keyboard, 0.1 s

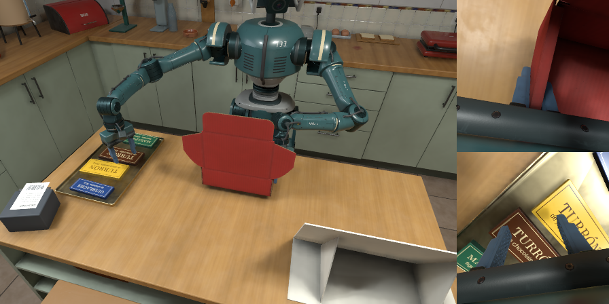R -395 716 866, 6 100 -5, -67 0 -74, 67. L 160 735 756, -10 91 -40, -97 0 24, 9. Base. Camera 778, 0 63 78, 100 0 0

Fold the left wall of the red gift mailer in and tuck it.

L> x9 B -1 -10 0.7
